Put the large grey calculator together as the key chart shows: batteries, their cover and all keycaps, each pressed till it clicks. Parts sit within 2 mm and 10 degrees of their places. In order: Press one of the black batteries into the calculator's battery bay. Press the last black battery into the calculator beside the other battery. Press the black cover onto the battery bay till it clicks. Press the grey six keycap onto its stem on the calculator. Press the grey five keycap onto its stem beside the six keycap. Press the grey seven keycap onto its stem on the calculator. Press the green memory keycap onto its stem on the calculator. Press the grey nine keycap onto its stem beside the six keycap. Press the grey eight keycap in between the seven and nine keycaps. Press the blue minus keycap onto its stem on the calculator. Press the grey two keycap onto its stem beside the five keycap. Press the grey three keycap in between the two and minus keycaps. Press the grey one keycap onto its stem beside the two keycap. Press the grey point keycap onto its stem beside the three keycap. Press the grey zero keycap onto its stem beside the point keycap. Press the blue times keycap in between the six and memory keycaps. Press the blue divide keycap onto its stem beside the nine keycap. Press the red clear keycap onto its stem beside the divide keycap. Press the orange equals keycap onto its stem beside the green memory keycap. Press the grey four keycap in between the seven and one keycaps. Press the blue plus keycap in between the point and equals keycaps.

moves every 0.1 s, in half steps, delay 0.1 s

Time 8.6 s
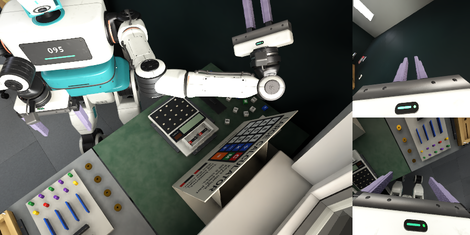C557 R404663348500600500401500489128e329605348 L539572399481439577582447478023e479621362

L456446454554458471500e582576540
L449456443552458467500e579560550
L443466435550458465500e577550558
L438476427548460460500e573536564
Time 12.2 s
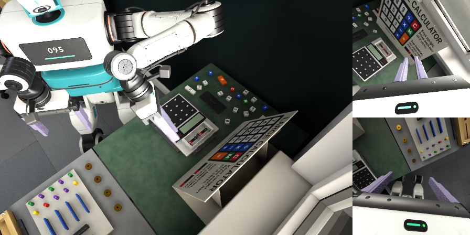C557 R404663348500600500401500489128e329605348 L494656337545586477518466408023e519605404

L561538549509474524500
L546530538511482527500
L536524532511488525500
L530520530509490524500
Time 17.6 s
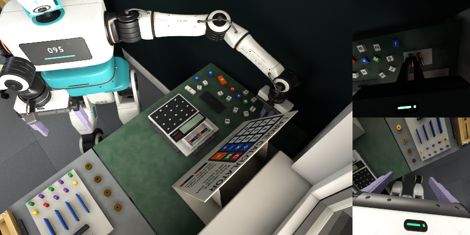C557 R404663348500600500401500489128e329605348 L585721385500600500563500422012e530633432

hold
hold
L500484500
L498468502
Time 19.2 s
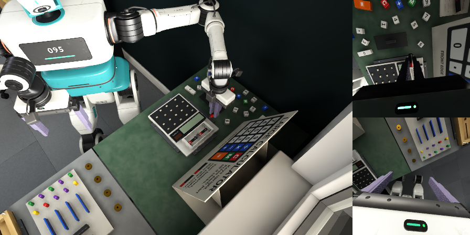C557 R404663348500600500401500489128e329605348 L528708386502600500564499423012e524640463

L411502409
L425506412
L448508431
L468510456500498502500
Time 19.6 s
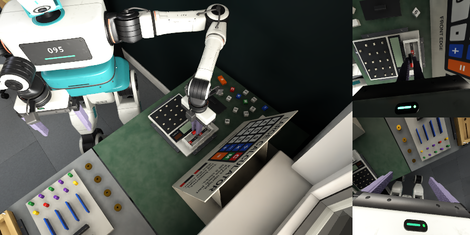C557 R404663348500600500401500489128e329605348 L510709367501600500565500424012e530633441

L485510479
L496508494
hold
hold
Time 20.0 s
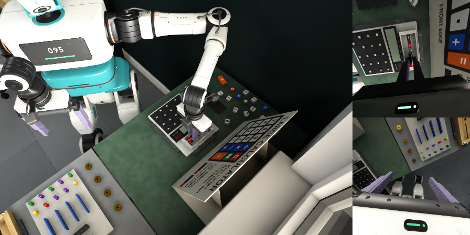C557 R404663348500600500401500489128e329605348 L507711363500600500566500425012e530631434

hold
L500508498500502500500
L502518498
L502520498
L502520500
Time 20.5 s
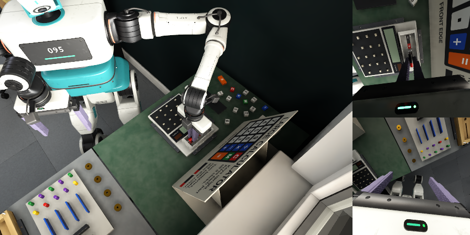C557 R404663348500600500401500489128e329605348 L507713363500600500565500424012e530632433

L500518500
L500516500
L500516500
L500520500
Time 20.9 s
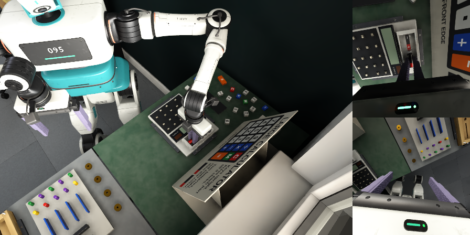C557 R404663348500600500401500489128e329605348 L507717363500600500565500424012e530632432

L502524498
L502524498
L502516498
L502504500
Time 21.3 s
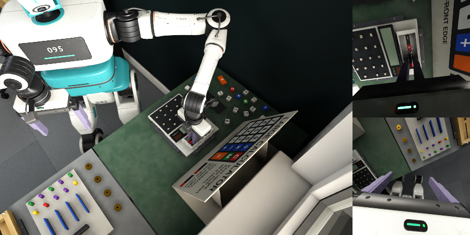C557 R403663348500600500401500489128e329605348 L507718363500600500565500424013e530632432

L502500500
hold
hold
hold
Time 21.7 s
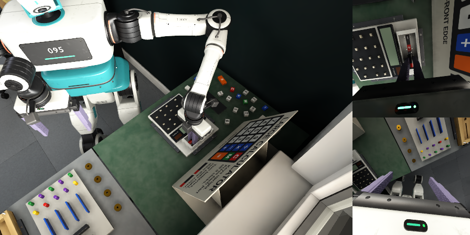C557 R404663348500600500401500489128e329605348 L507719363500600500565500424012e530632432

L502502498500500500510
L502502498500500500505
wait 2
L500498500
L500484500
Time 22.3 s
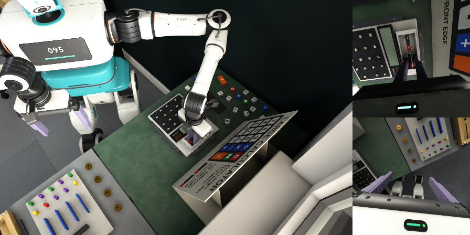C557 R404663348500600500401500489128e329605348 L507719363500600500565500424018e530632432

L498468500
L496454498500502500500
L488446497500506500517
L464454492500518500500
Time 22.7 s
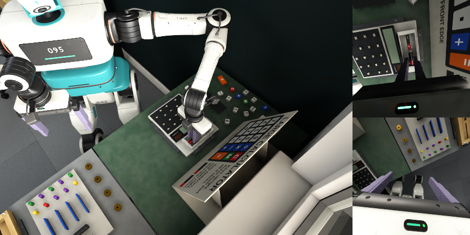C557 R404663348500600500401500489128e329605348 L507712362500600500564500423017e530632433

L439466483500532500500e496480462
L411482475502546500500e493472434
L389494470500556500500e487468413
L382500468500560500500e475474397
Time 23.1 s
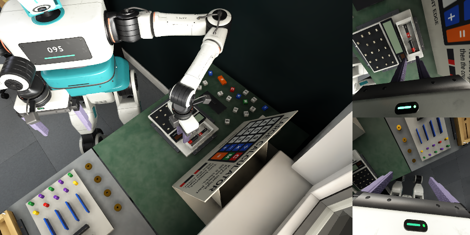C557 R404663348500600500401500489128e329604348 L494704359500600500545500411034e529628425

L380500468500560500500e469476396
L385502470500558502500e459482398
L399502473500552502500e459488412
L427504480500538502500e465494436
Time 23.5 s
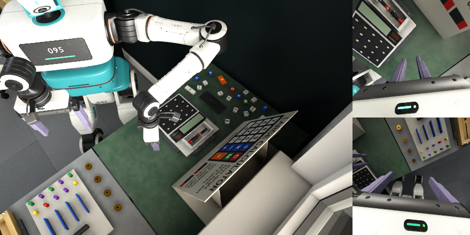C557 R404663348500600500401500489128e329605348 L468704352501600500501500400034e522622402

L455506488500522502500e480496465
L480506495500510502500
L496504498
hold
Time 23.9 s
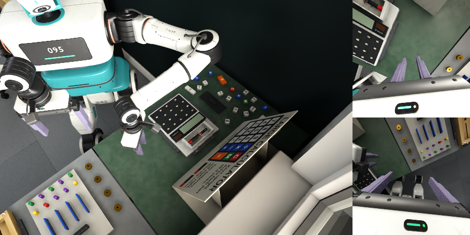C557 R404663348500600500401500489128e329605348 L457706349501600501481501402034e516621391

hold
L500500500
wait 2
B499500507
B499500519
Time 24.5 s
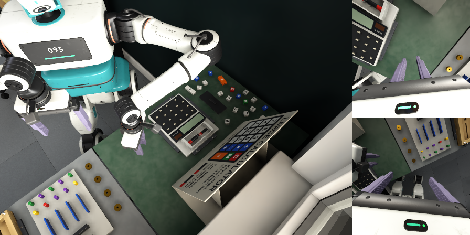C557 R404663348500600500401500489128e329605348 L457706349500600500481500402034e516621392

B500500533
R502500500 B501500546
L502500500 B500500556
R502500500 L502500502 B500500564
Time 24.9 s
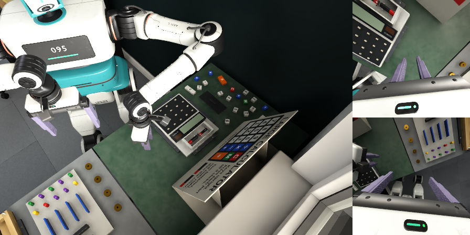C557 R414663350500600500403500477128e343605340 L467706358500600500492500400034e522621410

R502500502 B500500569
B500500572
B500500573
B500500571
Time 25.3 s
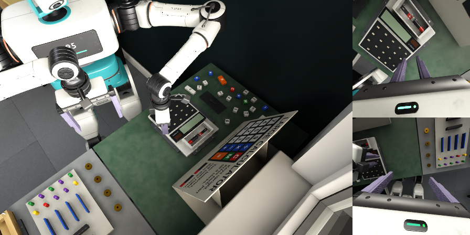C557 R433663357500600500410500457128e366605332 L483706376500600500514500401034e526621440

B500500566
B500500558
B500500549
B500500537
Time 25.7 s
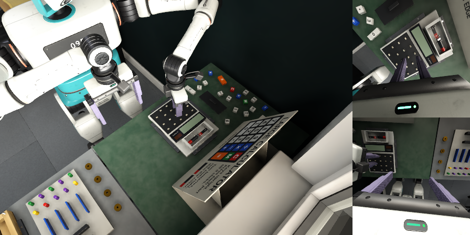C557 R447663366500600500419500442128e382605330 L493706393500600500531500405034e524621459

B500500524
R498500498 L498500498 B500500511
B505500503
L500500498 B513500499
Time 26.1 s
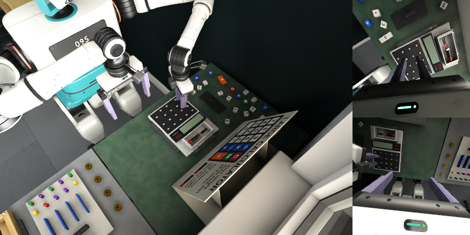C557 R453663371500600500424500435128e391605329 L496706402500600500539500408034e522621470

L502502498500500500500 B517500499
L502502498 B512500500
B504500495
B499500484
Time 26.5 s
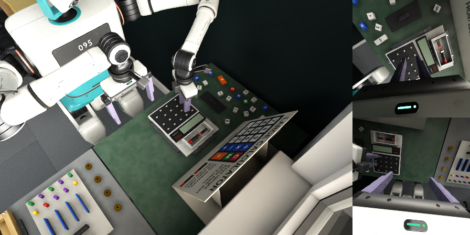C557 R457663366500600500424500435128e394605325 L500706397500600500539500408034e526621465

B499500470
R498500498 L498500498 B499500458
B500500447
L498498498 B500500438
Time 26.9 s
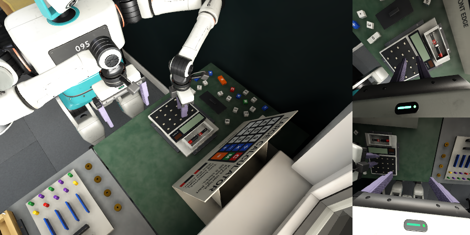C557 R450663361500600500419500442128e385605325 L496706388500600500531500405034e528621454

L500500498 B500500431
B500500428
R498500500 L500500500 B500500427
B500500429
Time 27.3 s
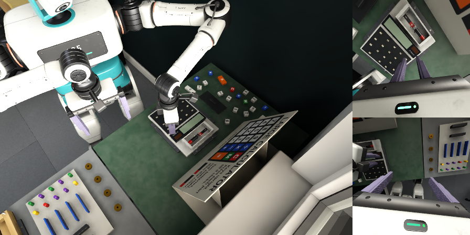C557 R434663351500600500408500460128e362605330 L484706368500600500511500401034e529621426

B500500434
B500500440
B500500449
R502500500 B500500460
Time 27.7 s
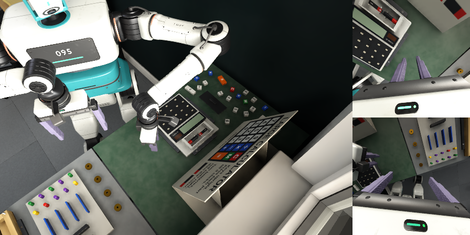C557 R415663345500600500402500480128e341605339 L468706351500600500490500401034e524621399

B500500473
L502500502 B500500487
R502500500
hold
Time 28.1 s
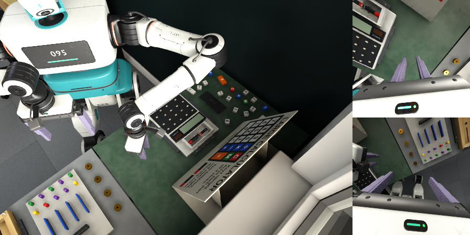C557 R407663344500600500401500489128e332605344 L460706345500600500481500402034e520621388

hold
L500500500
hold
hold
L511500511500496500500
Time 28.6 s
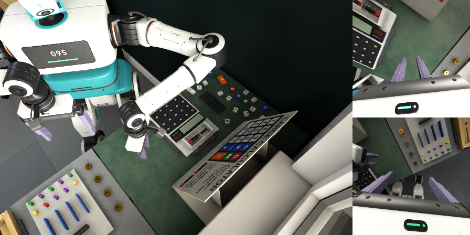C557 R407663344500600500401500488128e333605344 L461706346500600500481500402034e520621388

L529500524500492500495
L554500545500486500500
L577500562500480500500
L592500573500476500500
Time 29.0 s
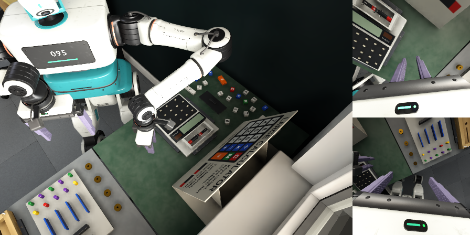C557 R407663344500600500401500488128e333605344 L469706353500600500489500401032e525623396

L600500579502474500500
L604500578502472498500
L608500576502472498500
L610500572502474498500
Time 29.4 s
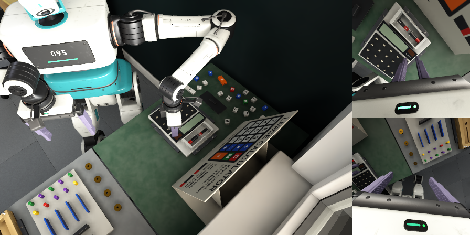C557 R407663344500600500401500488128e333605344 L492706369499600499510499400029e534630428

L612502570502474498500e473548623
L615502564502472498500e468540606
L617500558500472498500e466532584
L623500555502472498500e471522563
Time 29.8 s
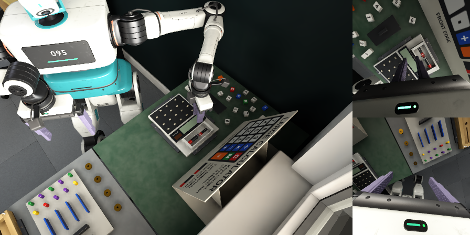C557 R407663344500600500401500488128e333605344 L520706386499600499533500406029e527642461

L626500547502472498500e480514539
L628500535502474498500e493502514
L631498525502474498500e504496494
L632498509500472498500e515488473
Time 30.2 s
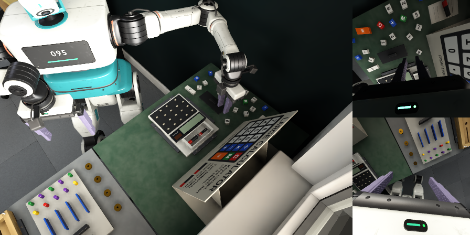C557 R407663344500600500401500488128e333605344 L544706394499600500549500413029e524643466

L633500493500472498500e527482447
L632502473502472496500e534472424
L624506457500474496500e535464406
L605514443500476496500
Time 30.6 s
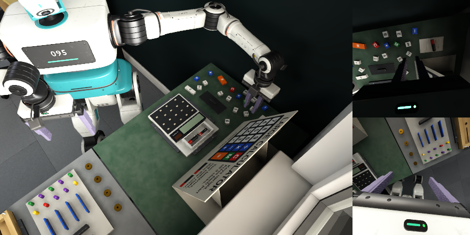C557 R407663344500600500401500488128e333605344 L572707391498600500567501426029e529640455

L589520437500478496500
L565524445500484496500
L542526458500490496500
L523522475498494496500
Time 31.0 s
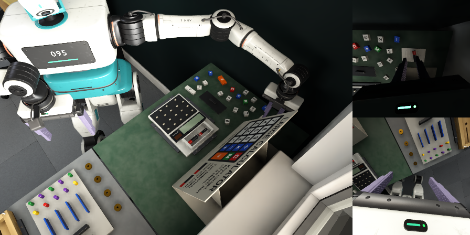C557 R407663343500600500401500488128e333605344 L588712380498600501577502436029e534632431

L511516489
L504508496
hold
hold
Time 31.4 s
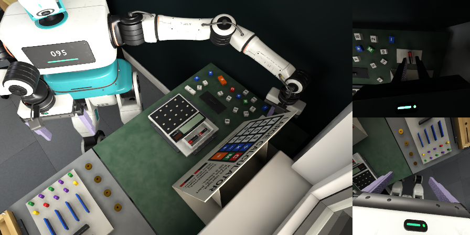C557 R407663344500600500401500488128e333605344 L590715378500600500578500437029e533632424

hold
L498512500500502500500
L498526502500504500500
L498530502
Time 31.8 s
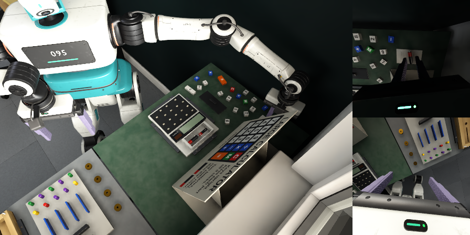C557 R407663344500600500401500488128e333605344 L590716378500600500577500437029e533632424

L500524502
L500516500
L500508500
hold
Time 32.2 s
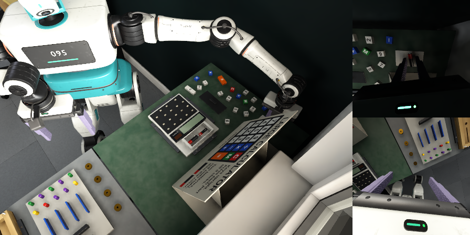C557 R407663344500600500401500488128e333605344 L590721378500600500577500436029e533633423

hold
L500500500500500500470
hold
hold
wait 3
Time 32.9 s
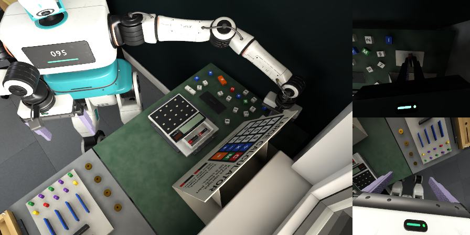C557 R407663344500600500401500488128e333605344 L590721378500600500577500436013e533633423

hold
hold
L500486500
L500468500
L496454504
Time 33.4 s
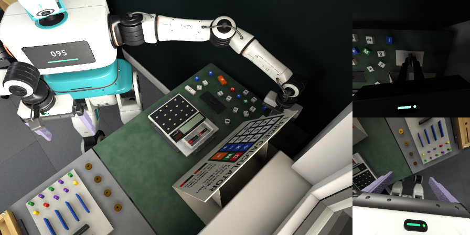C557 R407663344500600500401500488128e333605344 L590719378500600500577500436013e533633424

L491450510
L483460515
L477474523
L473488527
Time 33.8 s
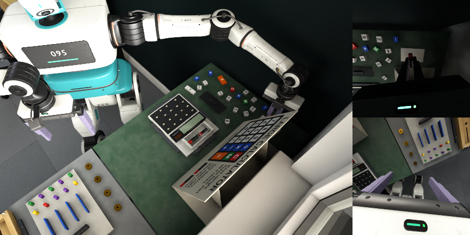C557 R407663344500600500401500488128e333605344 L587710381500600500577500436013e534632431

L469496526
L467500526
L465500524e490522546
L463500522
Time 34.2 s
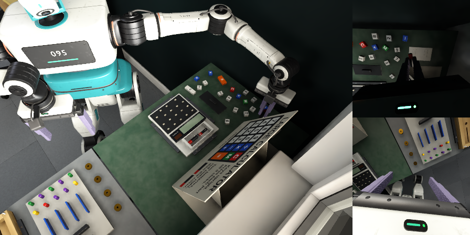C557 R407663344500600500401500488128e333605344 L581709387500600500577500436013e533635443

L461500520
L461502520
L459500516
L459500512500502500500
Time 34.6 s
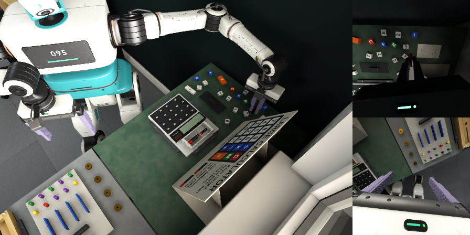C557 R407663344500600500401500488128e333605344 L572709391500600500577500436013e530639453

L459500510502506500500
L458500506502518502500
L456500502500534502500e491514518
L456500500500554502500
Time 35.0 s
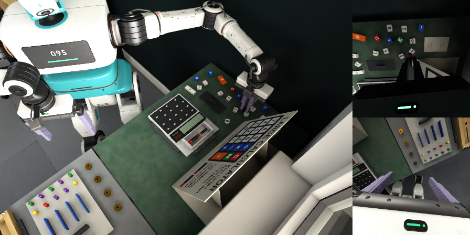C557 R407663344500600500401500488128e333605344 L563709393500600500570500428013e528641459

L458500498500570500500
L458502496500578500500
L458500492500580502500e495502510
L458500490500580502500e498504504
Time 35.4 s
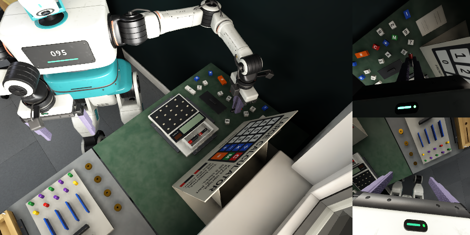C557 R407663344500600500401500488128e333605344 L552709392500600500515500401013e526642463

L459500488500580500500e500498500
L461500486500580500500e502496496
L461498482500582500500e502500496
L461500482500582502500
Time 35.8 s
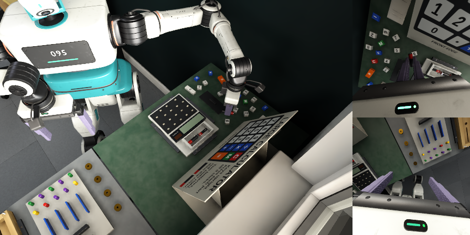C557 R407663344500600500401500488128e333605344 L544709390501600500462500408013e526642463

L461500480500580502500
L463500480500580502500
L463500480500580500500e507496484
L463500478498580500500e507498482
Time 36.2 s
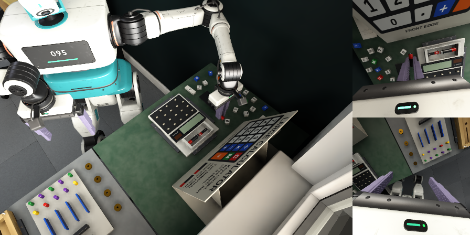C557 R407663344500600500401500488128e333605344 L536709385500600500415500447013e527640460

L463500476498580500500e507496482
L465500476500580502500e509492474
L465498474500580502500e509492472
L467500474500580500500e509494472
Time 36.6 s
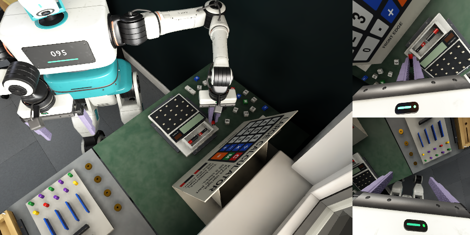C557 R407663344500600500401500488128e333605344 L528709380500600500400500507013e529639456

L467500472498580500500
L469502476500576500500
L473502477500566500500
L481506483500548500500
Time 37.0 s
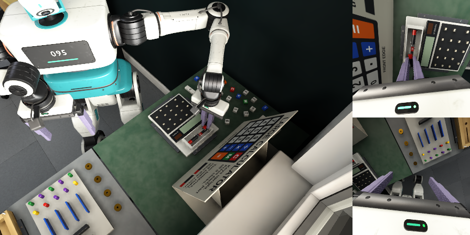C557 R407663344500600500401500488128e333605344 L521709374500600500421500561013e531637450

L489508489500530500500
L494508496500514502500
L498506500
L500502502500500500500
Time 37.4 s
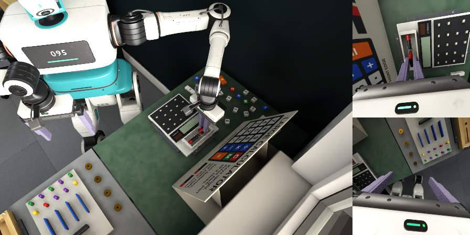C557 R407663344500600500401500488128e333605344 L518711372499600500435500576013e532635446

hold
hold
hold
L502508500
L502518500
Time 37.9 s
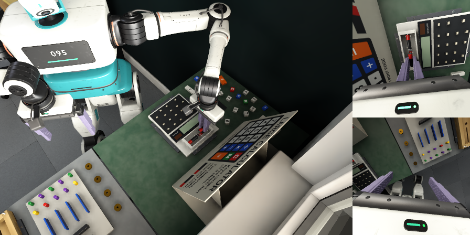C557 R407663344500600500401500488128e333605344 L518711373500600500435500576013e532635446

L502520498
L502520498
L500518500
L500516502
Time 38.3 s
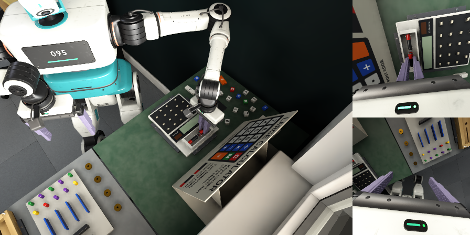C557 R407663344500600500401500488128e333605344 L519715372500600500435500576013e532635445

L500516500
L502520500
L502524500
L502524500
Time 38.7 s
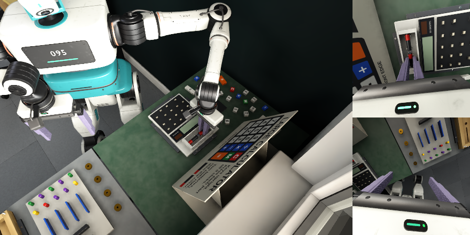C557 R407663344500600500401500488128e333605344 L519718373500600500435500576013e532635445

L502516500
L502504500
L502500500
hold
